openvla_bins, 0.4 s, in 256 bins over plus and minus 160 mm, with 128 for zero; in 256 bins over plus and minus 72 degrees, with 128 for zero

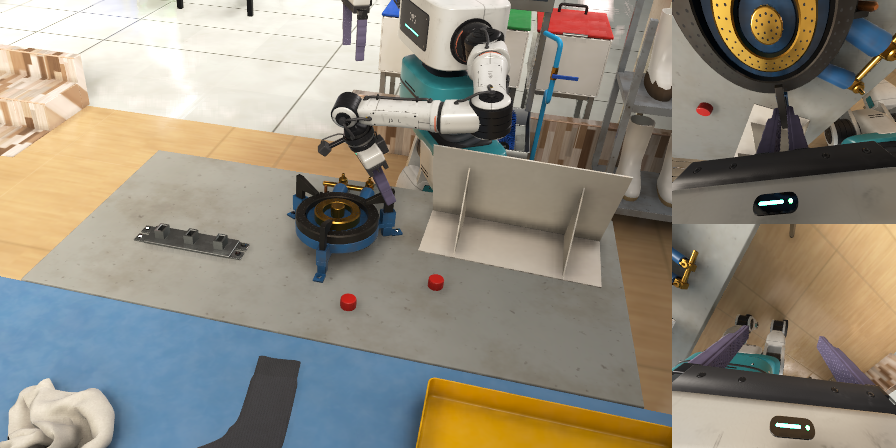R 50 -510 1911, -3 83 55, -25 -54 80, 128. L 125 -65 1575, 39 70 60, -27 -54 80, 12. Base. Camera 1722, 3 -83 -55

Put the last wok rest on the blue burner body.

128 128 128 128 128 128 255 128 127 126 128 128 128 59 128 128 128
